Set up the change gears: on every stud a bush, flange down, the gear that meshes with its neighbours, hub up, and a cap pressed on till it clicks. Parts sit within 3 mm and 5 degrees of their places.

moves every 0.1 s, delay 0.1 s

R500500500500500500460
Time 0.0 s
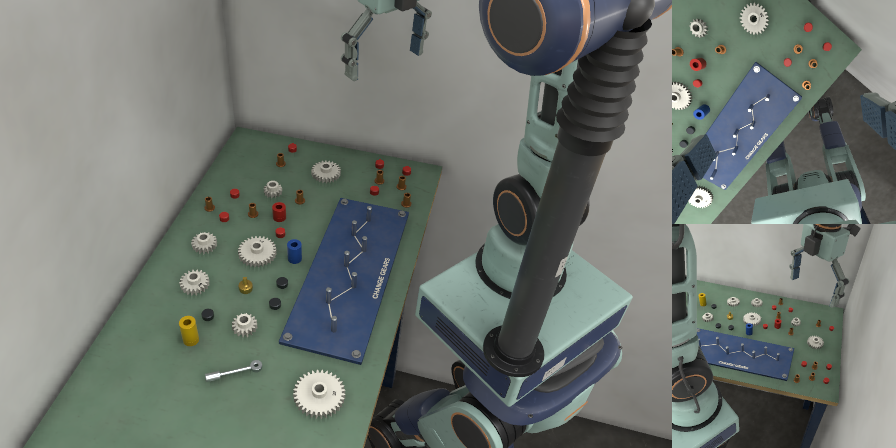C545 R523666524500600500581500559138e574586453

R502506500500501500460
R506516499500502500460
R512528498500505500460
R516539498500507500460
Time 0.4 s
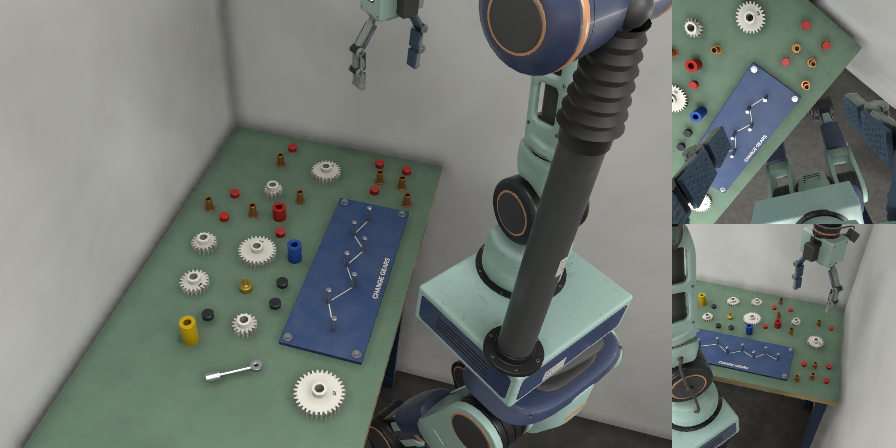C545 R526672523500600500583500556100e574586452

R517546498500509500460
R517547498500509500460
R516548498500509500462
R515549498500509500500
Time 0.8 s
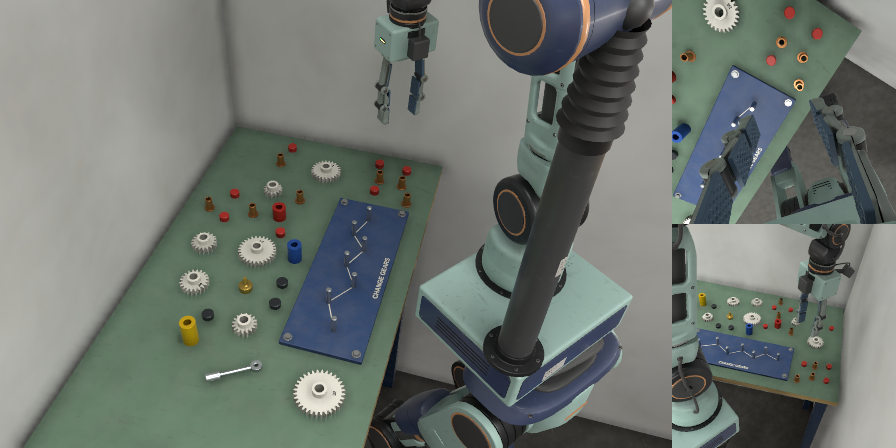C545 R532690522500600499589500546049e574586453

R513548498501509500500
R512549498501509500500
R510546499500509500500
R508543500500509500500
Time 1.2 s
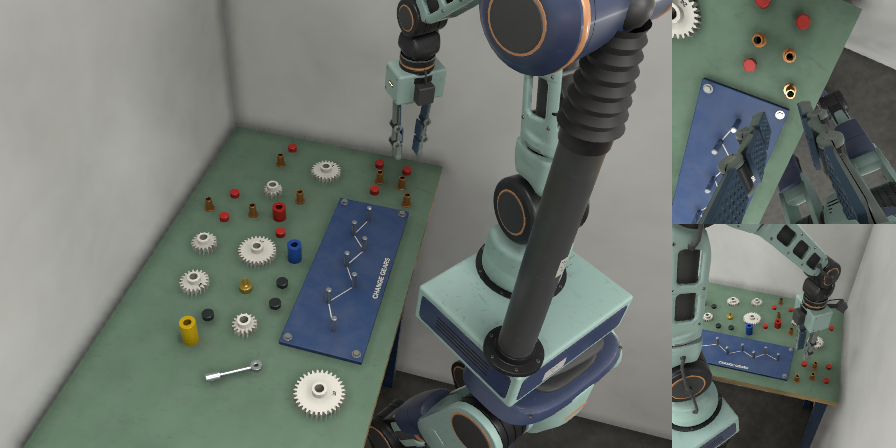C545 R538712521500600499595500533033e572587460

R505534500501507500500
R503523499501505500500
R502512499
R501505500500501500500
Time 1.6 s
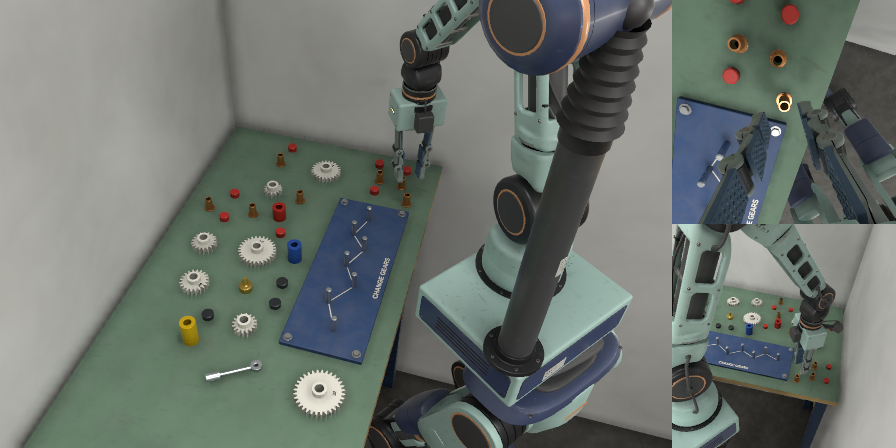C545 R540726521500600500597500523032e568590470

hold
hold
R499500500
R499508499
R499517499
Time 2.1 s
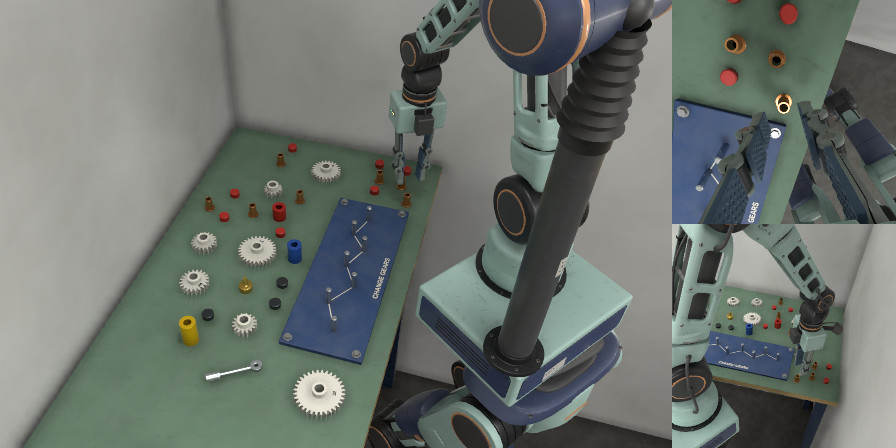C545 R540727521500600500597500523033e567590471

R499525499
R500529500
R500524500
R500514500501499500500
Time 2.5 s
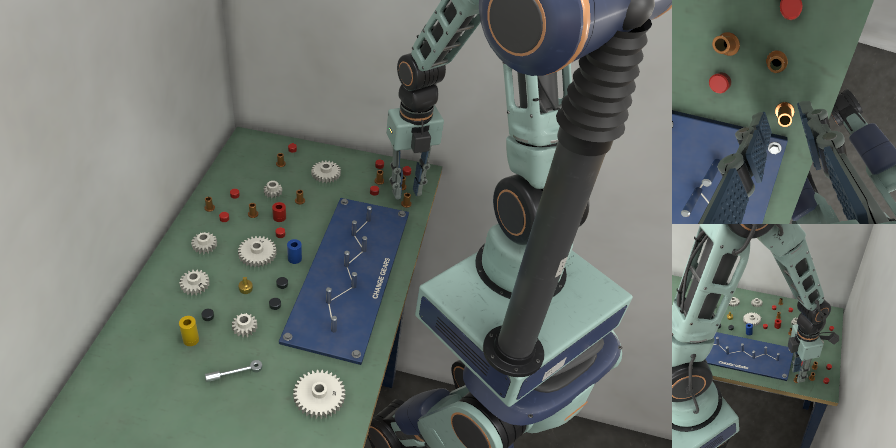C545 R540738521500600499597500523032e563594480

R500506500
hold
hold
R500499500500501500468
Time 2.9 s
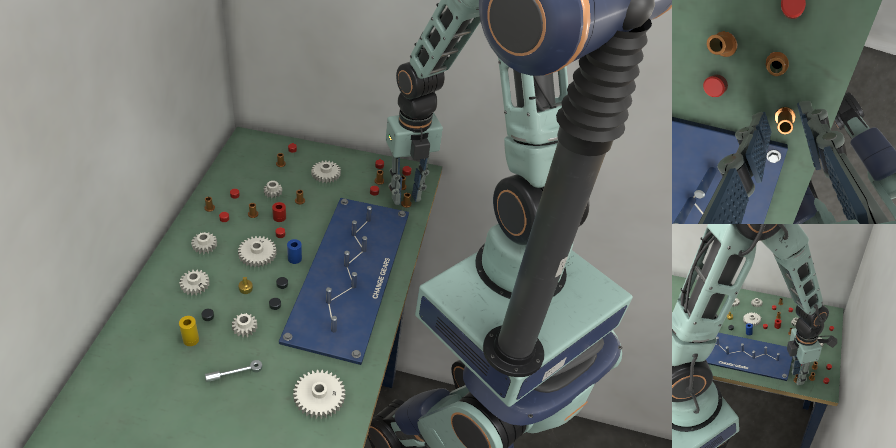C545 R540740521500600500597500524032e562595481

hold
R500500500500500500500
hold
hold
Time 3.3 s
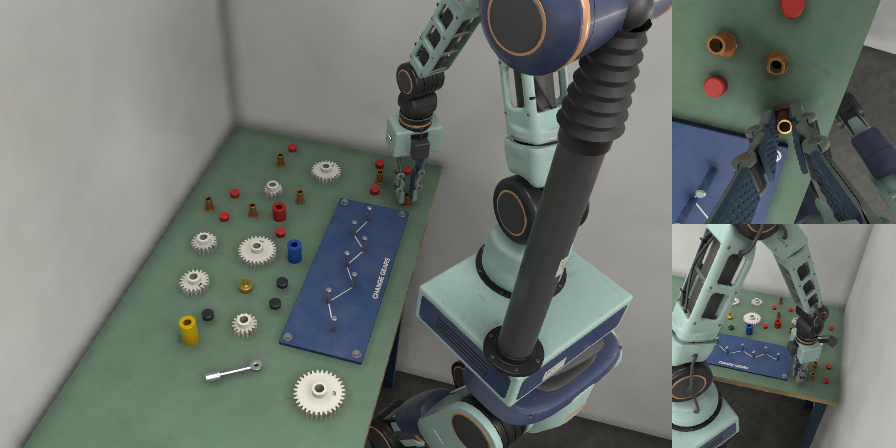C545 R540740521500600500597500523015e562595481

hold
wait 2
R500491500
R499480499
R495469496500497500500
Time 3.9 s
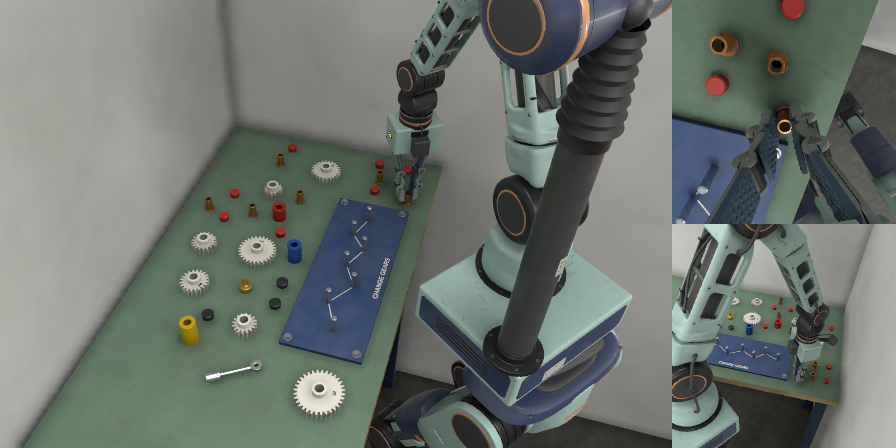C545 R540737521500600500597500523014e563594479

R489464492500493500500
R478469485500489500500
R470480478499485500500
R466492475499483499500
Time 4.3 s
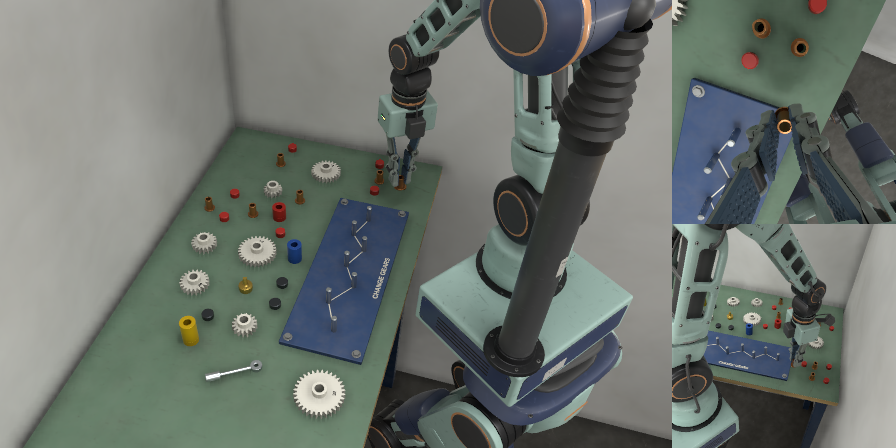C545 R533724516500600501594500535014e567589468

R467501476499483500500
R473507481500484501500
R482509488500486501500
R492509493499491500500
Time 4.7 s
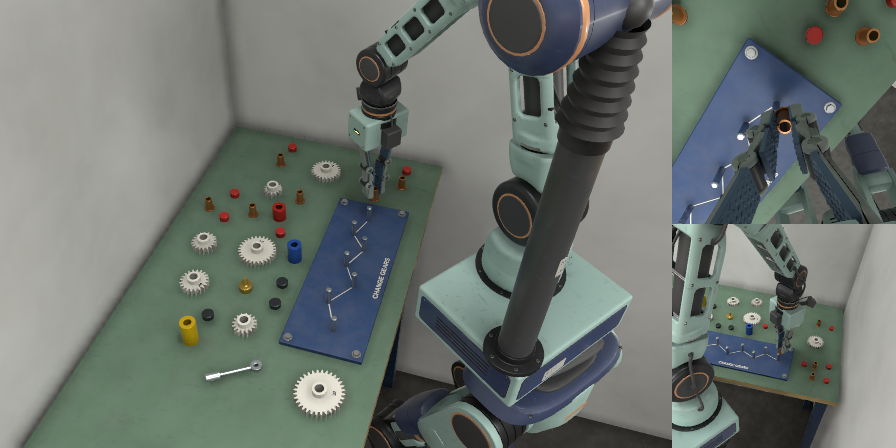C545 R520724507500600501582499557014e564589466

R497507497499496500500
R499503500500499501500
R500501500
hold
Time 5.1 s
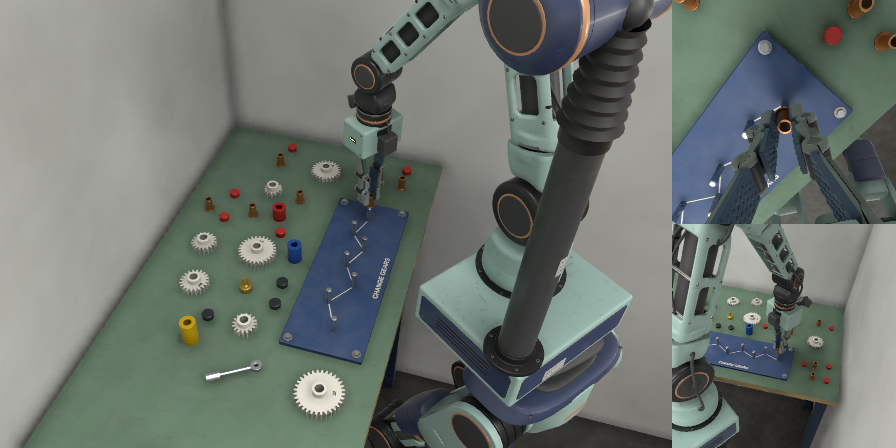C545 R519727506500600500578500562014e562590468

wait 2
R501501500
R501503500
R500505500
R500506500
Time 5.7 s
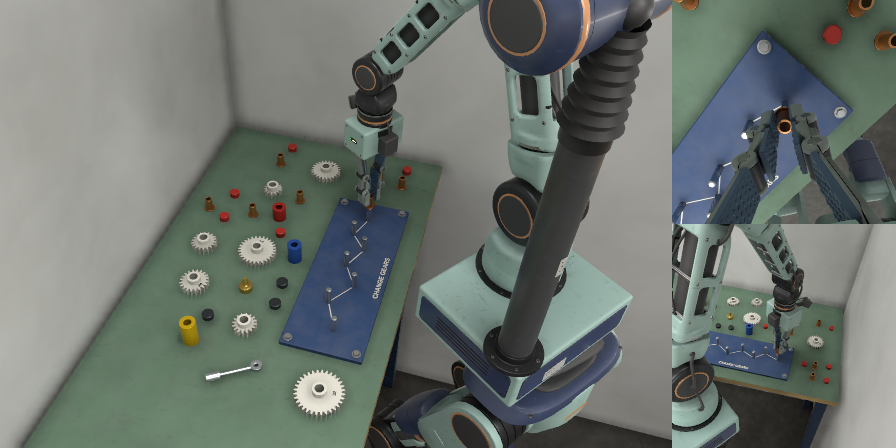C545 R519727506500600500578500562014e562590468

R500506500
R500505500
R500505500
R500506500
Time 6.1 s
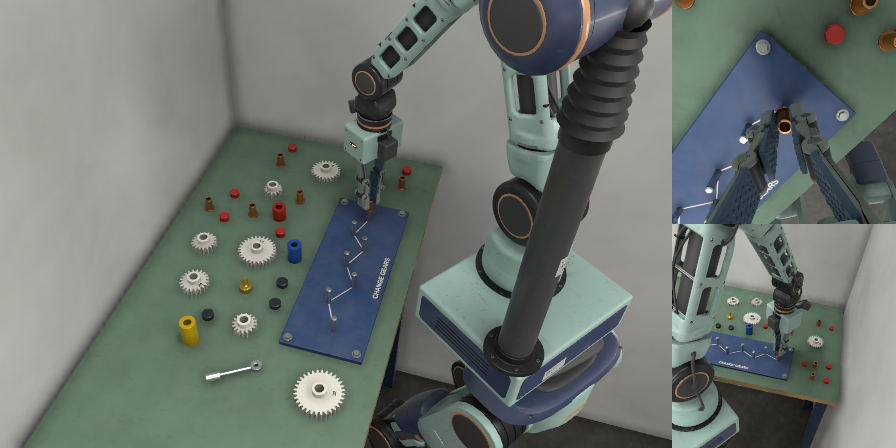C545 R519730506500600500578500562014e560591470

R500506500
R500505500
R500505500
R500506500
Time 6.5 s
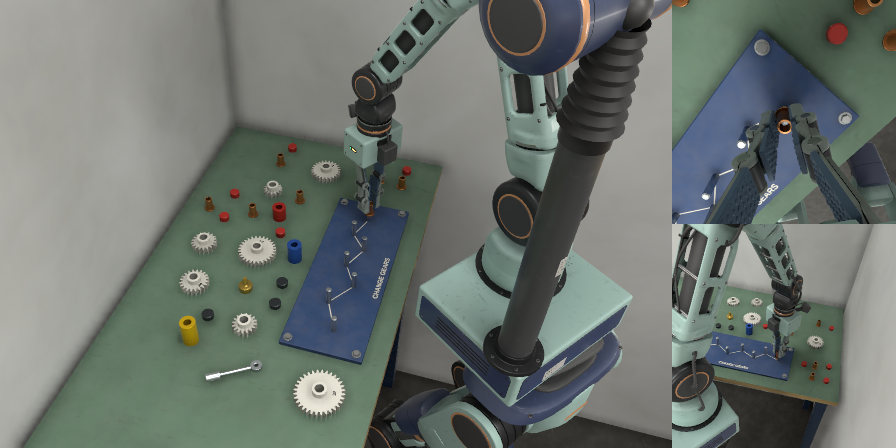C545 R519732506500600500578500562014e559592471

R500506500
R500505500
R500505500
R500505500
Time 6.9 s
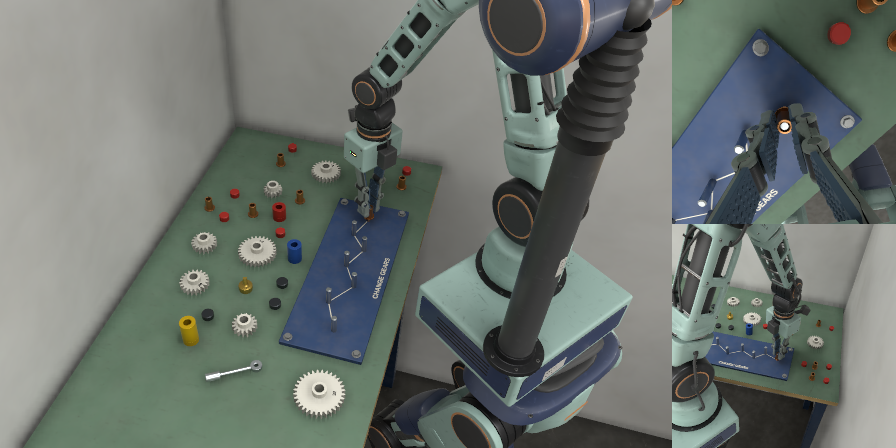C545 R519735506500600500578500562014e558593473

R500506500
R500506500
R500506500
hold
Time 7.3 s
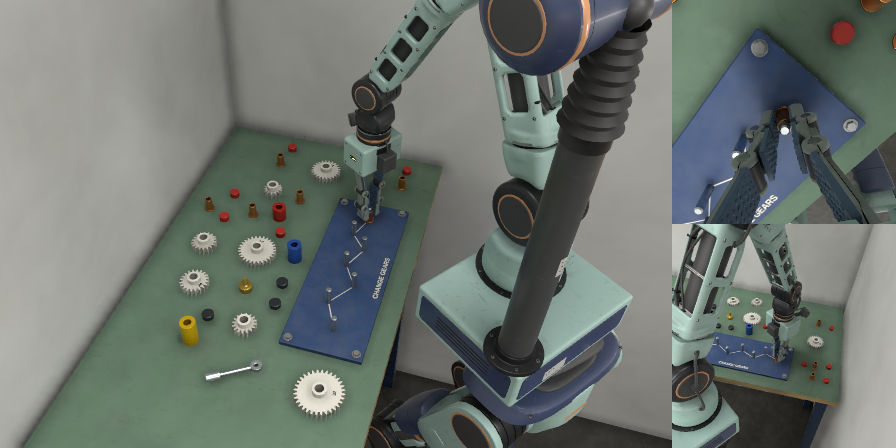C545 R519737506500600500578500562014e556594475

R500500500
hold
hold
hold
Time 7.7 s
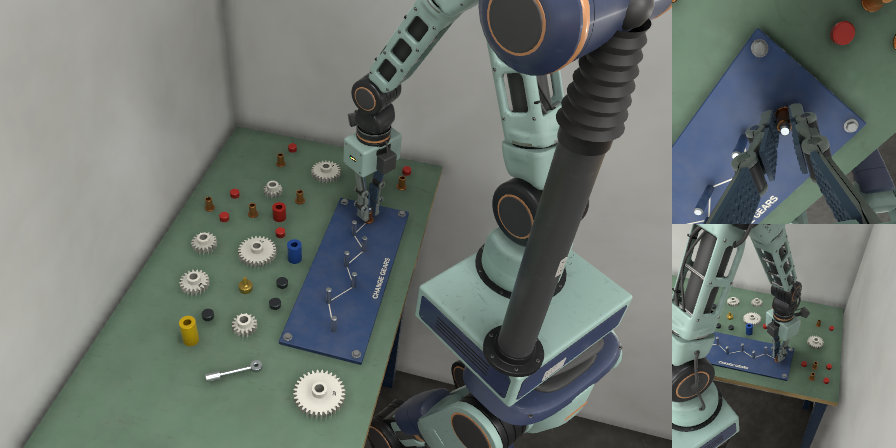C545 R519737506500600500578500562014e556594475

hold
hold
R500500501500500500511
hold
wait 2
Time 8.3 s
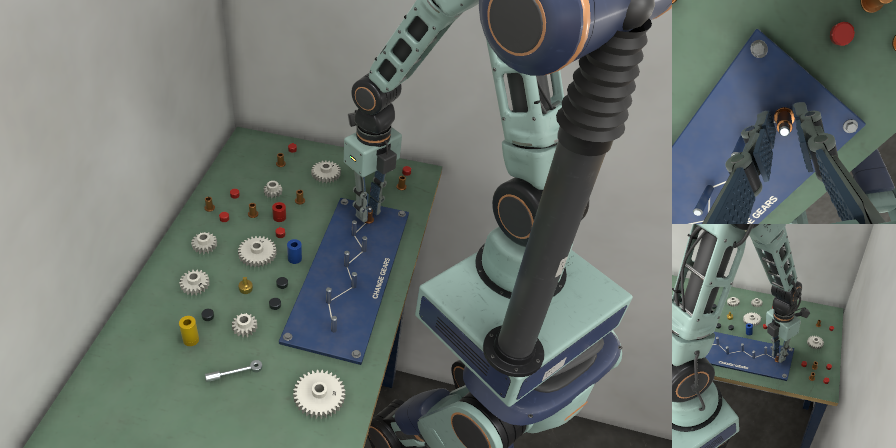C545 R519737506500600500578500562025e556594475

R500499500
R500490500
R500480501500500499507
R502475509500501499500
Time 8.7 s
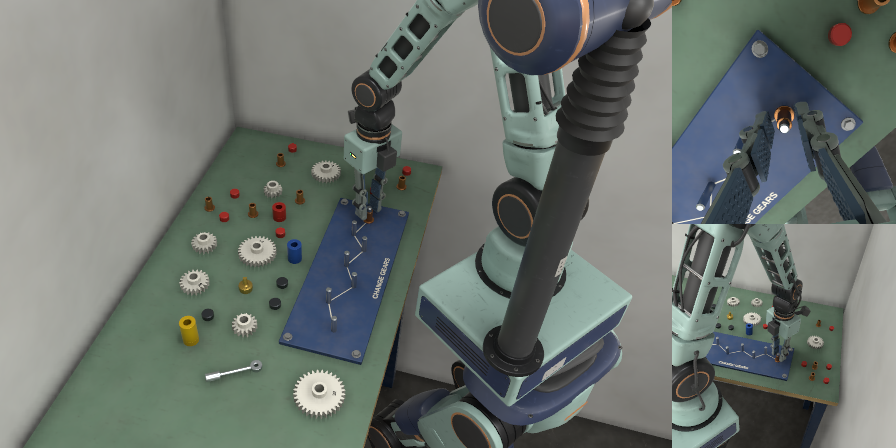C545 R519734506500600500578500562025e557593474

R505475521500503500500
R508483536500506500500
R510493546500508500500
R510499550500510500500
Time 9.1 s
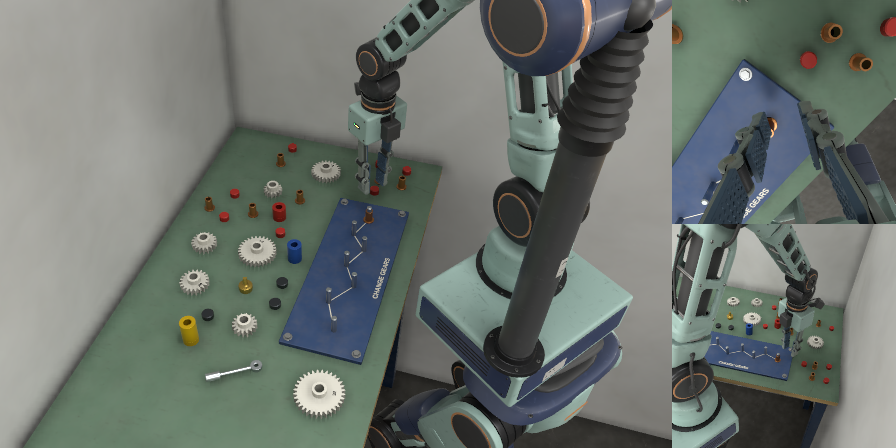C545 R522725520500600500583500556032e562592474

R510501548500510500500
R509503539500510500500
R507505528500509500500
R504505516501506500500
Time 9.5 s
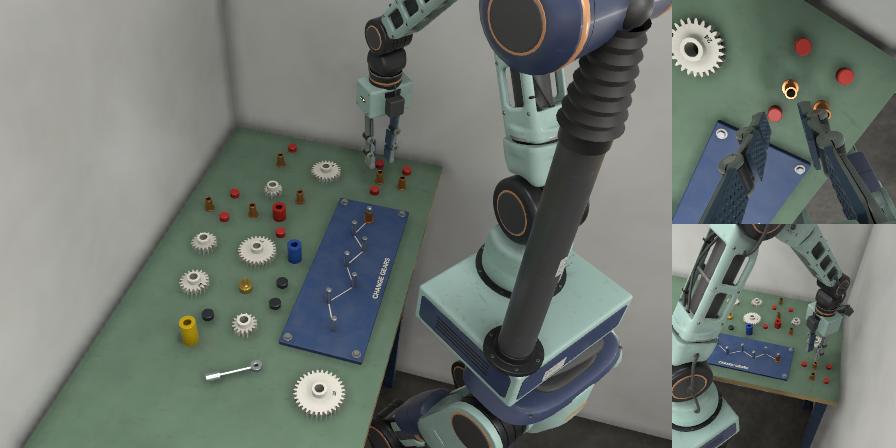C545 R525726536500600499590501544032e561596482

R501505508501503500500
R500504503
hold
hold
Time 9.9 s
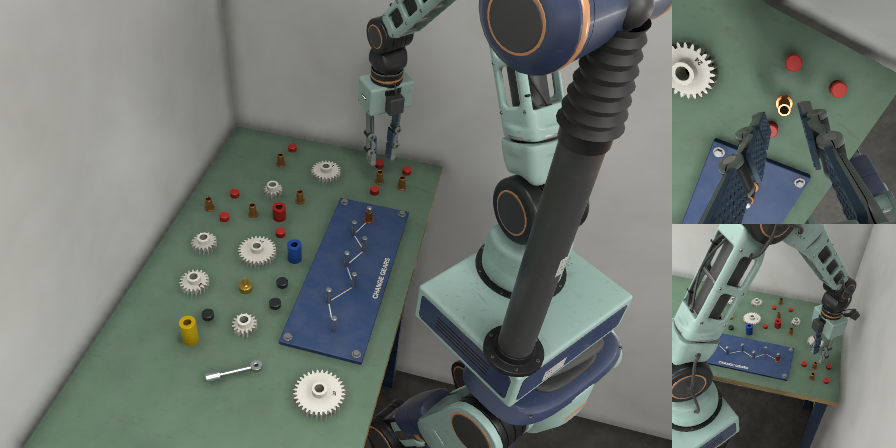C545 R526728539500600499592500540032e560598485

hold
R500507500
R500515500
R500522500
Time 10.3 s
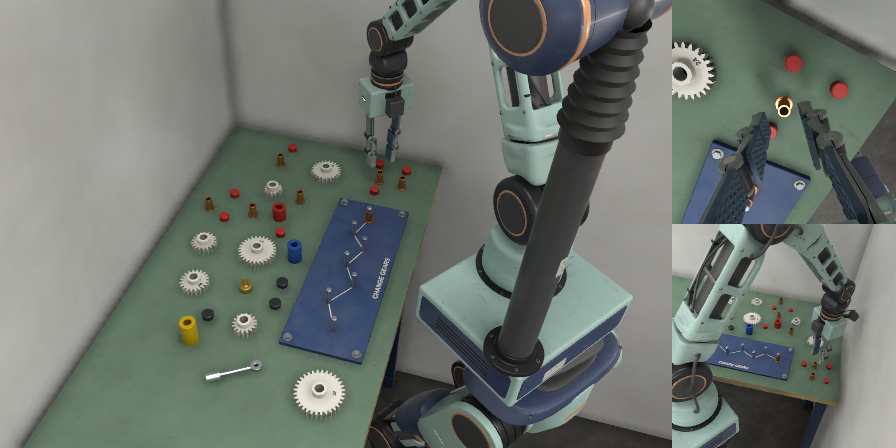C545 R526730539500600500592500540032e559598486

R500524500
R500519500
R500513499
hold
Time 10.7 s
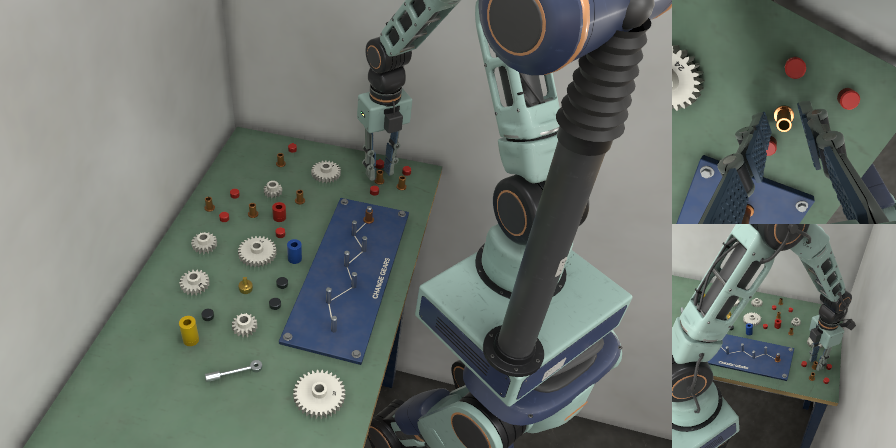C545 R526740539500600499592500540032e556602492

hold
hold
R499500500500500500468
hold
hold
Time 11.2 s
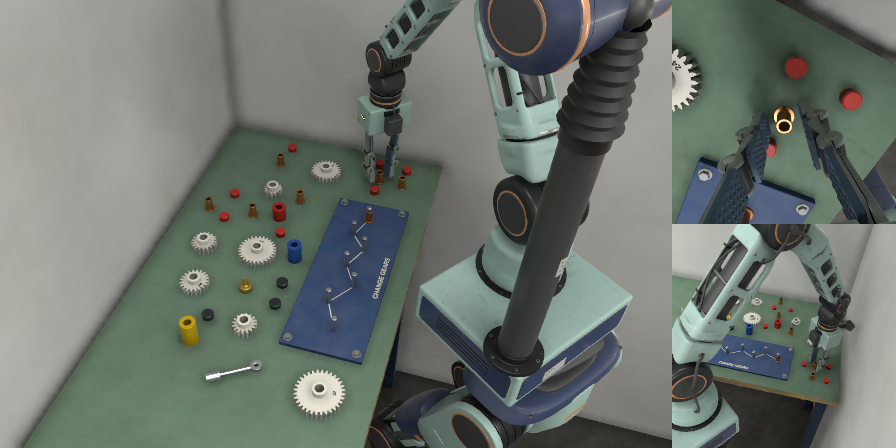C545 R526740539500600500592500540030e556603492

hold
hold
hold
hold
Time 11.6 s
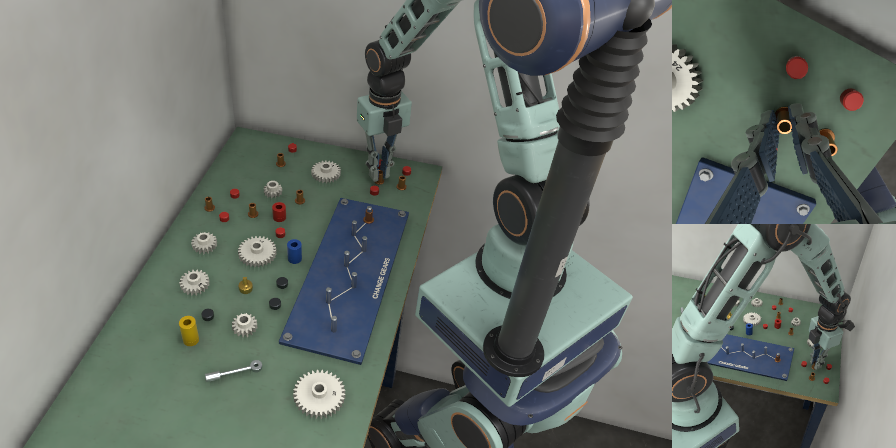C545 R526740539500600500592500540014e556603492

hold
R500489500
R499477497
R496467487500497500500
R492464475500492500500
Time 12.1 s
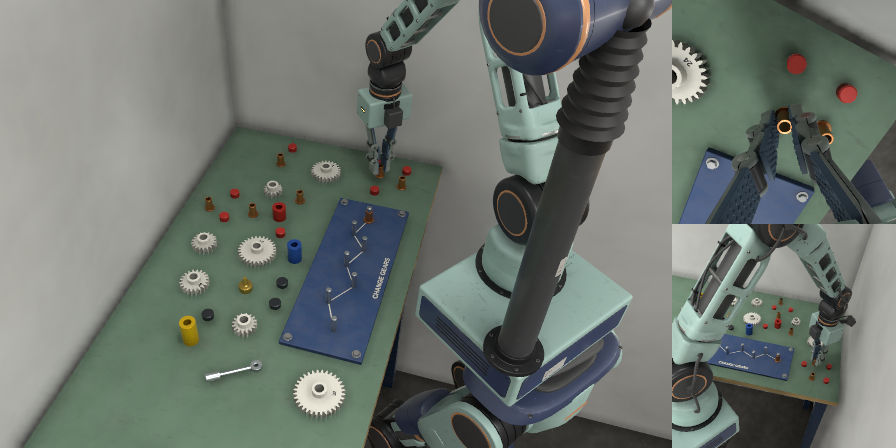C545 R525731537500600500591500542014e559598485

R488472463500487500500
R485483454500484500500
R483493451499483499500
R483497450499482499500
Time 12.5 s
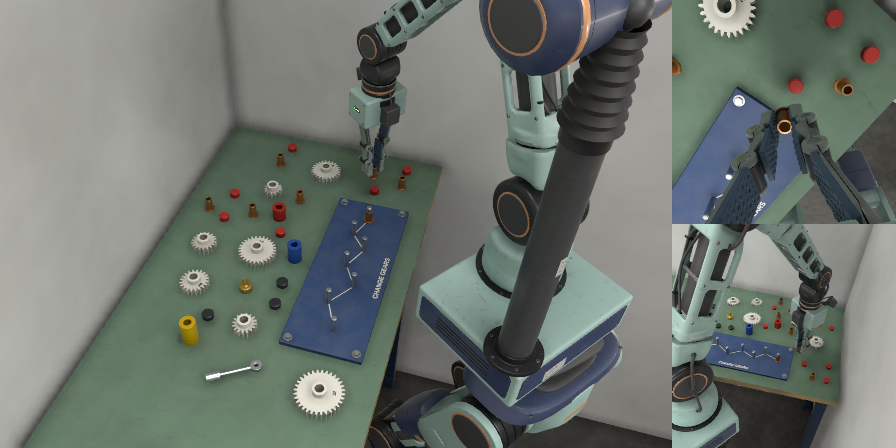C545 R520723521500600501581500558014e561592474

R483501450499482500500
R484503453499483501500
R488506463499484500500
R491508474499485500500
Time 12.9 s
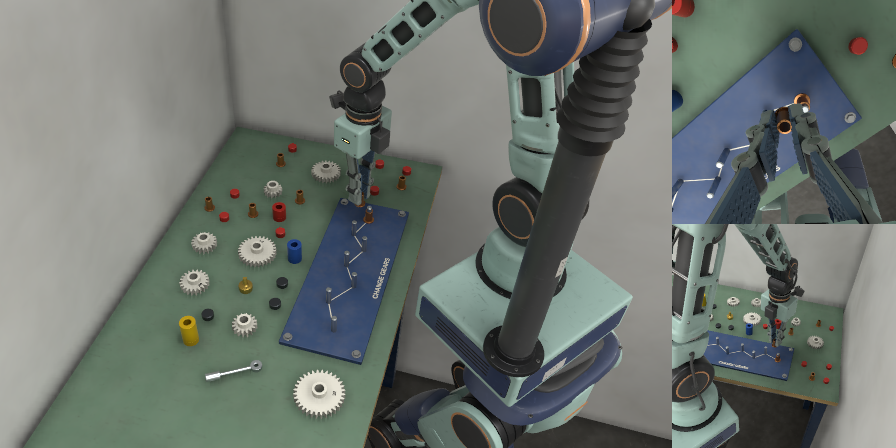C545 R513723500500600501563499578014e562590465

R495509486499490500500
R498508495500495500500
R499505499
hold
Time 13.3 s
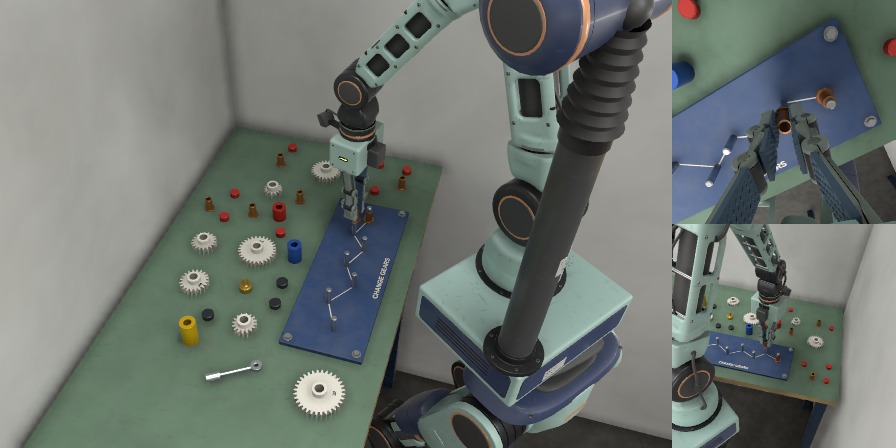C545 R511727495500600500552499585014e560590465

hold
hold
R500505500
R500510500499500500500
R500513500
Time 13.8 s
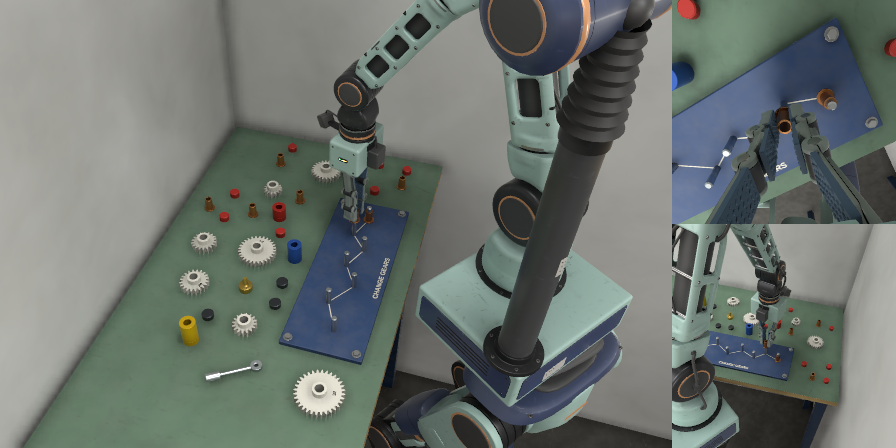C545 R511729495500600500552500585014e559591467

R500514500
R500514500
R500513500
R500511500
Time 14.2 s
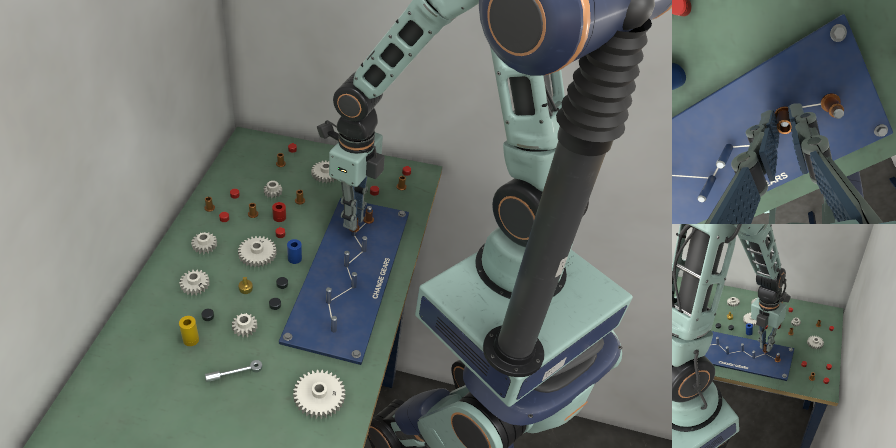C545 R511734495500600499552500585014e556593470

R500508500
R500504500
hold
R500500500
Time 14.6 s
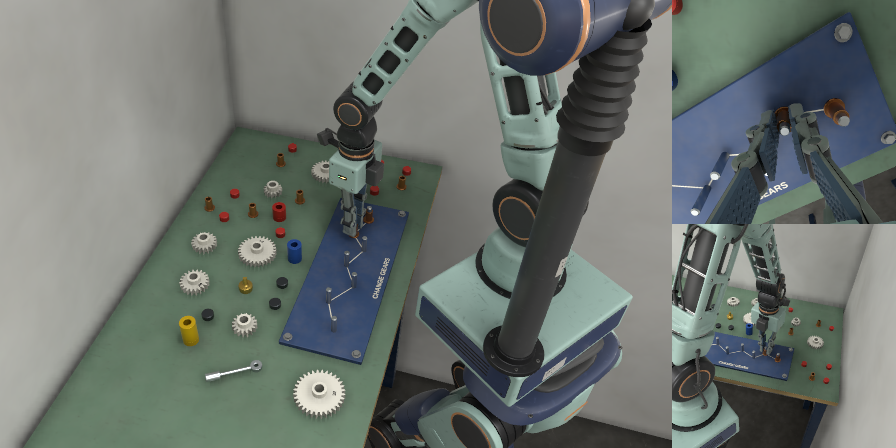C545 R511737495500600500552500585014e553594472

hold
R500500500500500500511
hold
hold
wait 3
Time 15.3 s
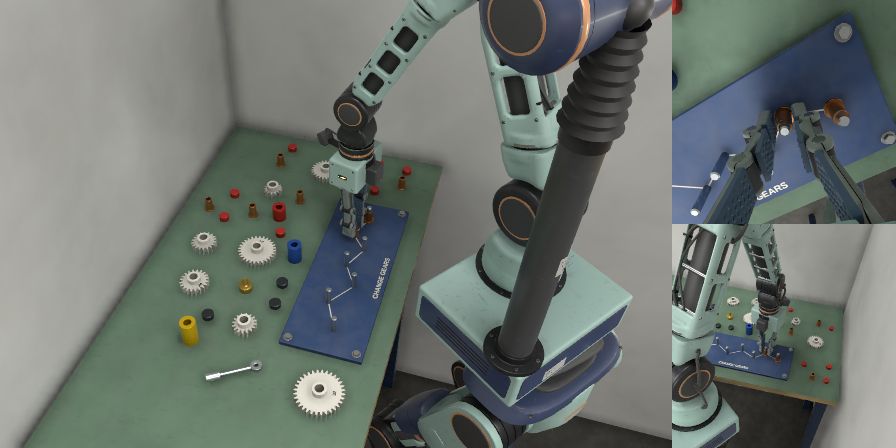C545 R511737495500600500552500585025e553594472

R500498500
R501489500
R503478501500500500507
R511468507500501500500
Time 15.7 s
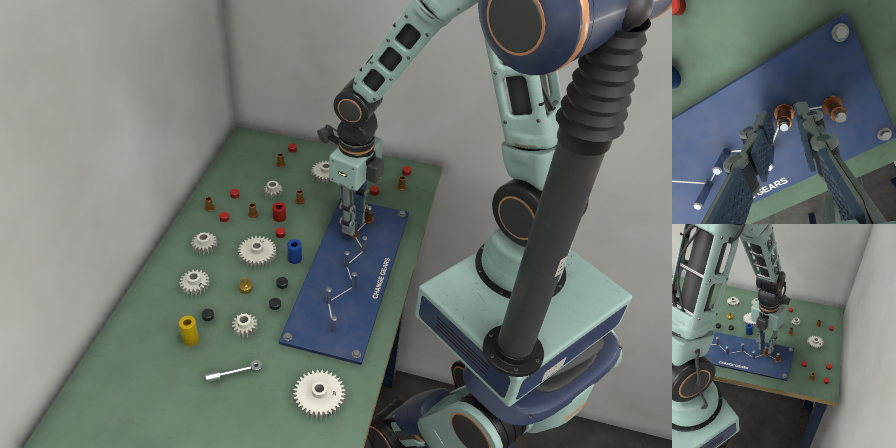C545 R511734495500600500552500585027e555593471

R521464515500502500500
R532471521500504500500
R541482525500506500500
R545492528499506500500
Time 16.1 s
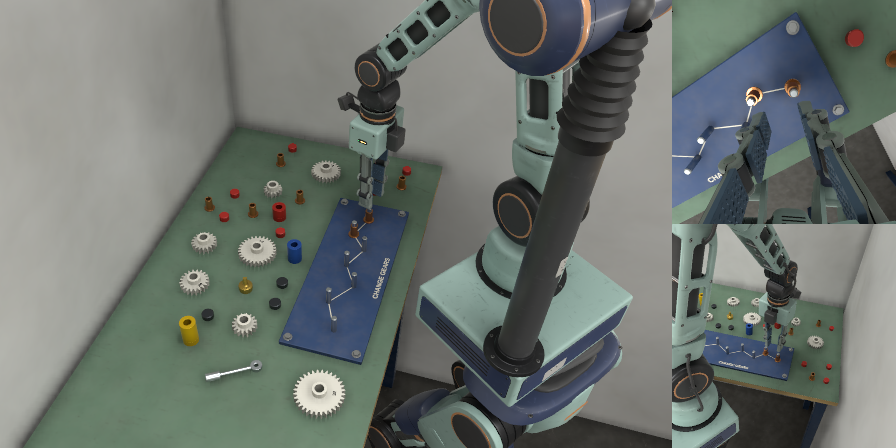C545 R524720503500600500557500582032e568588460

R545497530500506500500
R544499529500506499500
R545500529500506499500
R545500529500506499500
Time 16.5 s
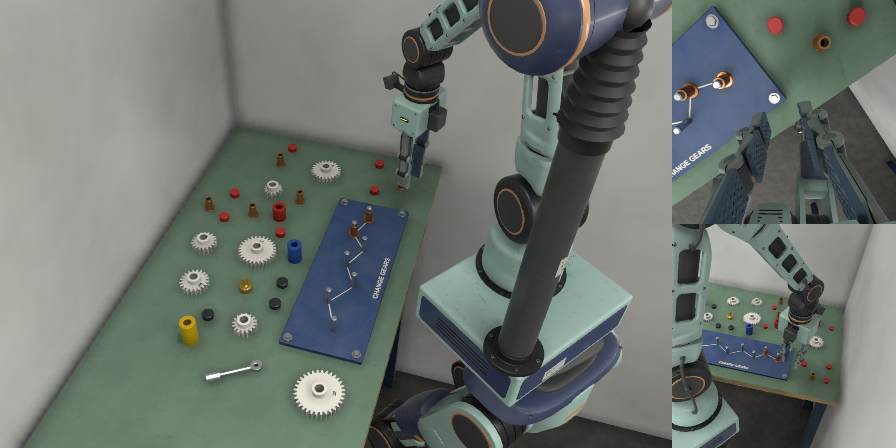C545 R544719516499600499564501577032e572587461

R545500529501506499500
R544501528501506499500
R544500529501506499500
R545500530500506499500
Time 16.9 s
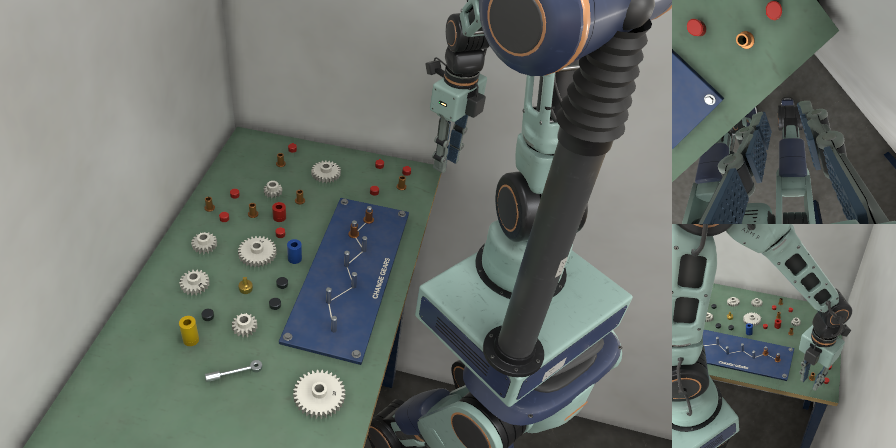C545 R563719529499600499571501570032e575588467

R544500529500506499500
R544501528501506499500
R542501527501506499500
R499500500498499501500
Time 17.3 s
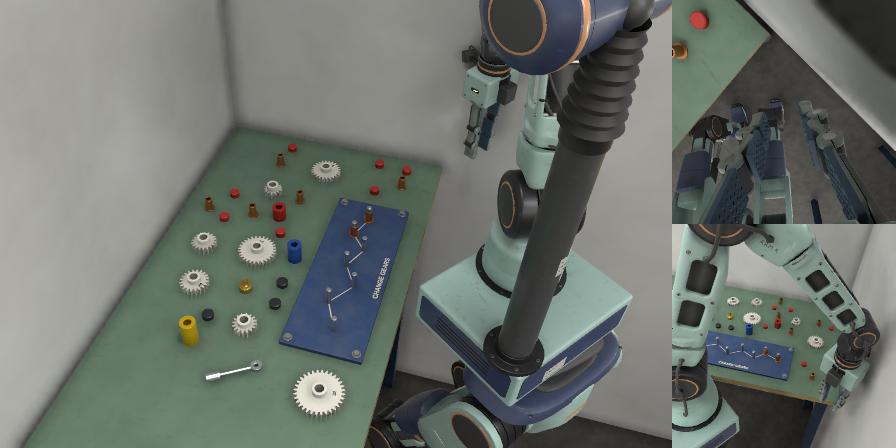C545 R575719536500600501575499566032e577590471

R501501501498500501500
hold
hold
hold
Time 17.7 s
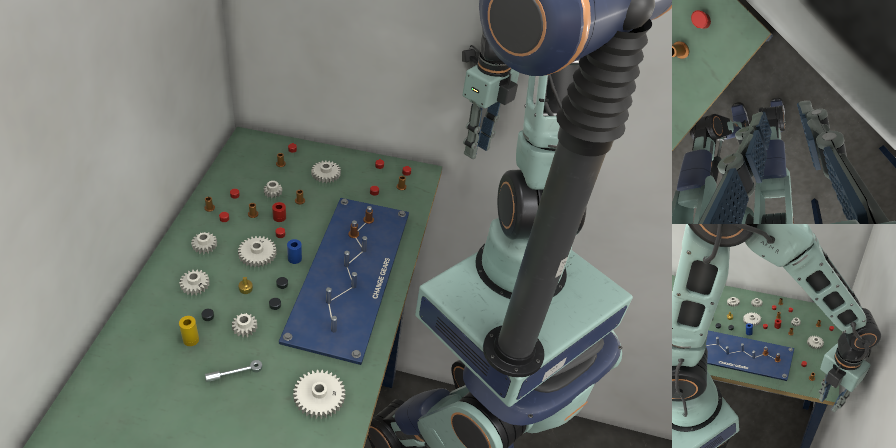C545 R576719537499600499575501566032e578590472

R490500499
R478500498499499500500
R466501498500495500500
R460502498500491500500
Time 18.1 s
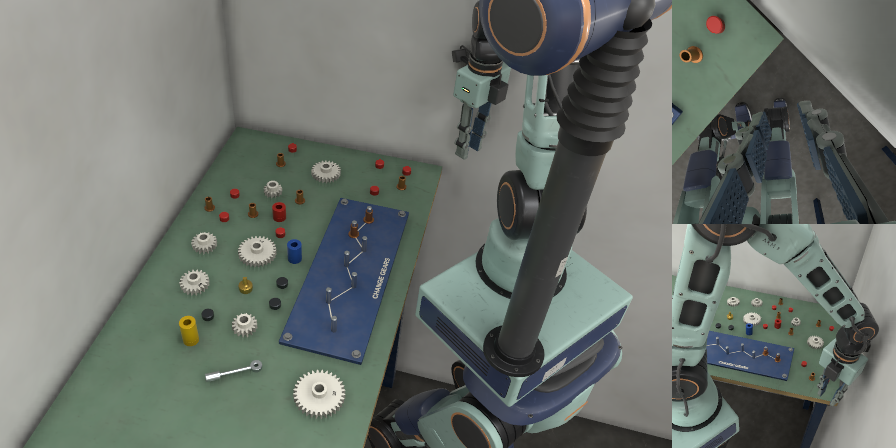C545 R569720536499600499574501568032e576590472

R457504497500487500500
R456506497500483500500
R458509497500481500500
R460511498500481500500
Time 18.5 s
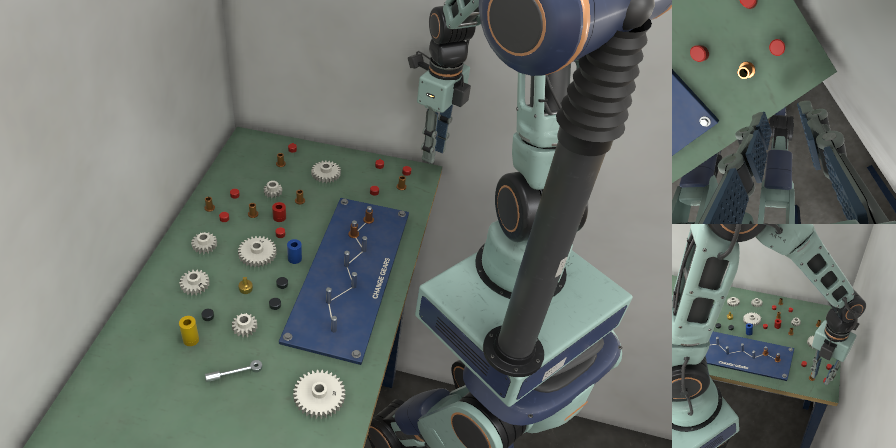C545 R551722535500600499558501582032e572591474

R468513498500481501500
R478513498500482501500
R487509500500487501500
R493507500500492500500
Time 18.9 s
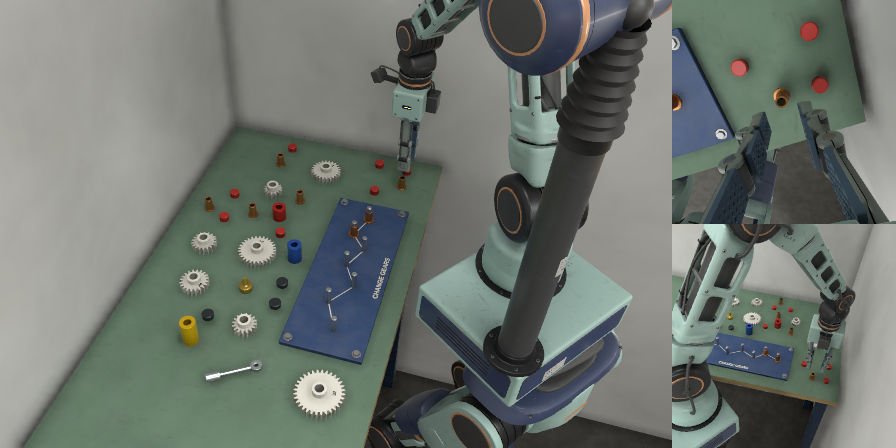C545 R538727534500600499532501595032e566594481

R497503500500496500500
hold
hold
hold
R501508500501500501500
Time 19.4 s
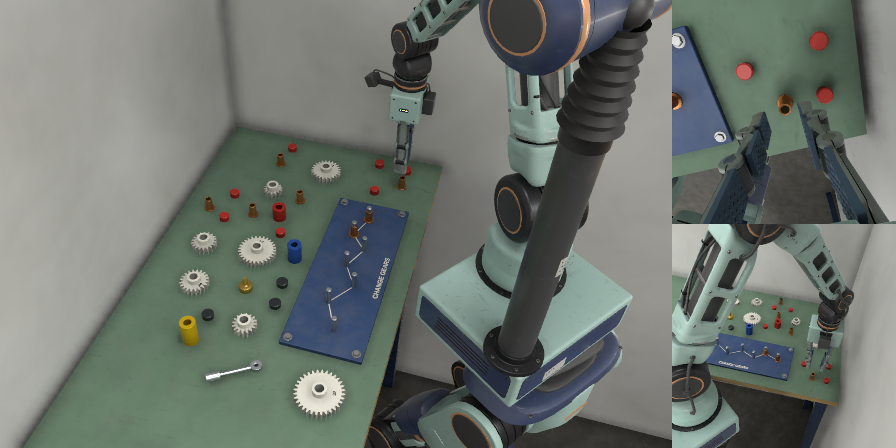C545 R537728534500600499528501596032e566595482

R501515500
R500522500
R500524500
R500520500
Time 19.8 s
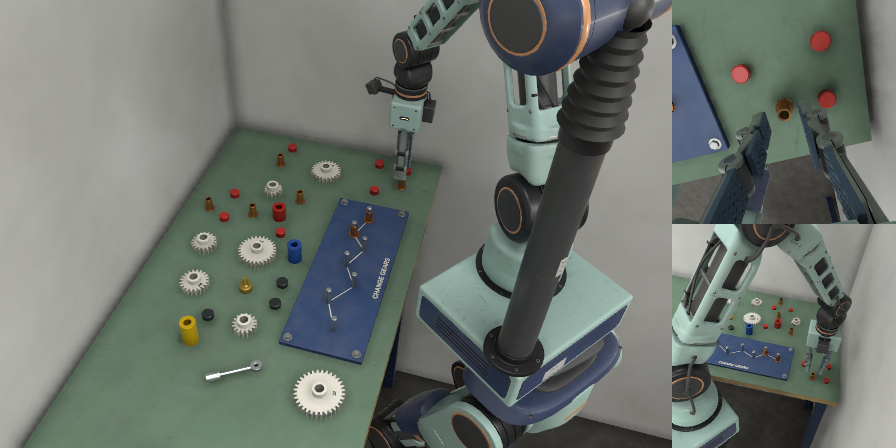C545 R537734534499600500528501596032e565596485

R500513500
R500506500
hold
hold
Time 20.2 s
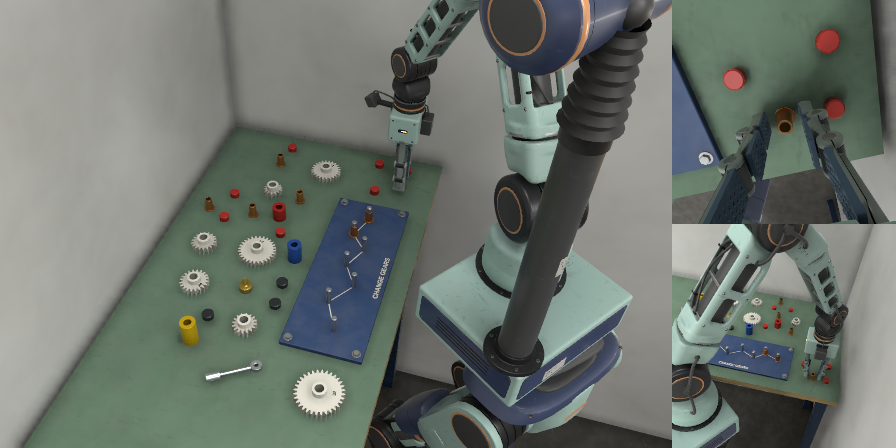C545 R537740534499600500528501596032e563599489

R500500500501500500468
hold
R500500500500500500500
hold
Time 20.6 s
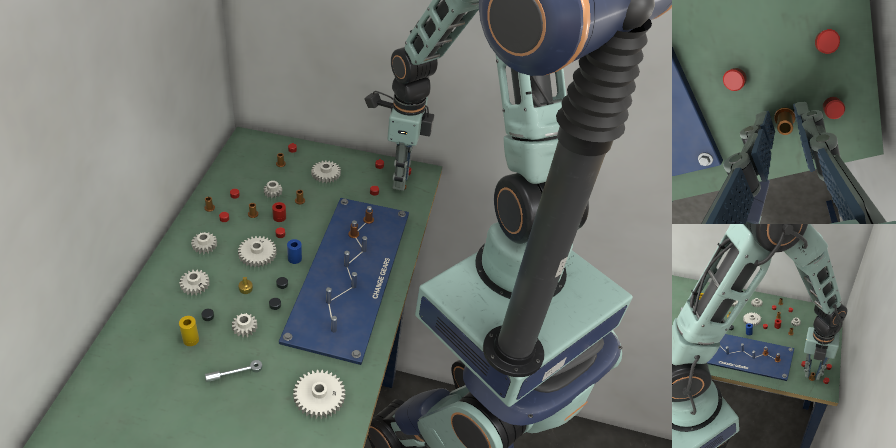C545 R537740534499600500528500596019e563599489

hold
hold
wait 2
R500489499
R499478497
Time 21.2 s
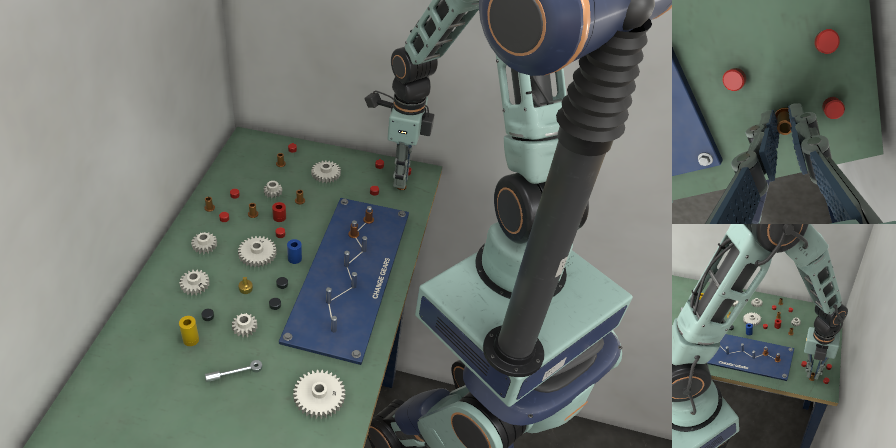C545 R537740534499600500528500596014e563599489

R495468488
R490465478
R485471466
R483482458
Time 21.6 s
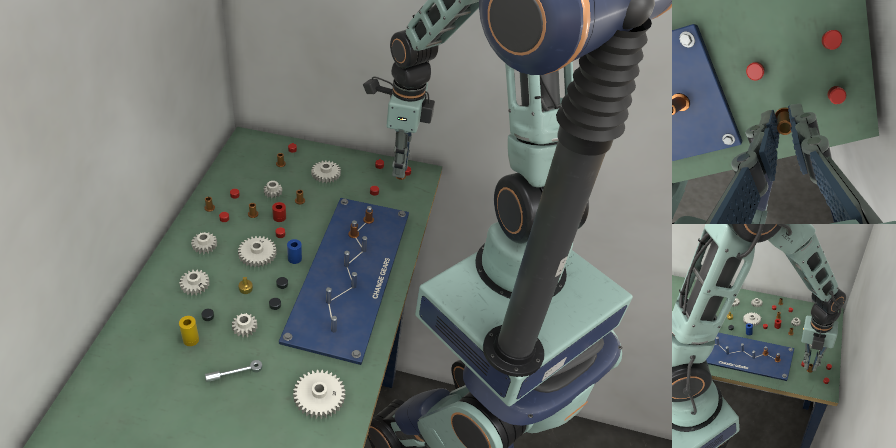C545 R534726527499600501528499596014e567591473

R481492455
R480496454
R480499453
R480500453
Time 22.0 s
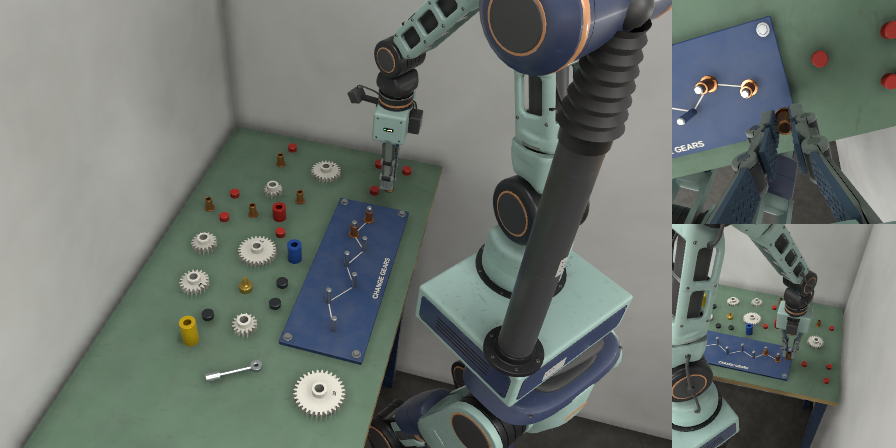C545 R527723510500600501528499596014e567589464

R480502454
R481503457
R485506466
R490508478
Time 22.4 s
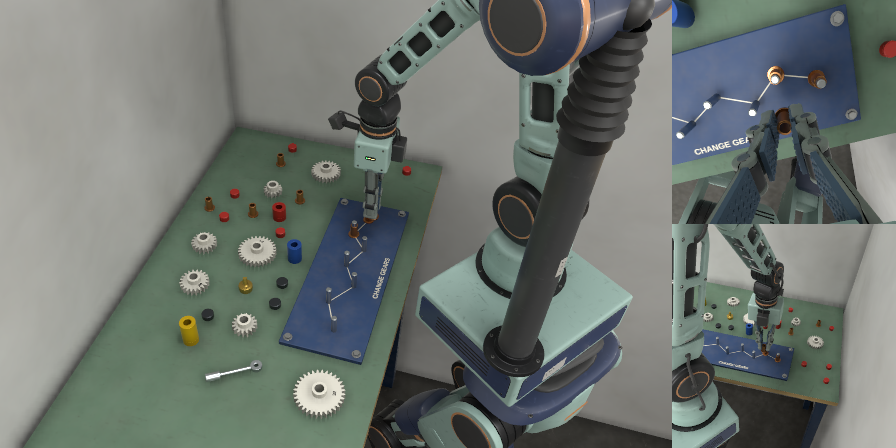C545 R519723490500600501528499596014e567587457

R495509488
R498508495
hold
hold
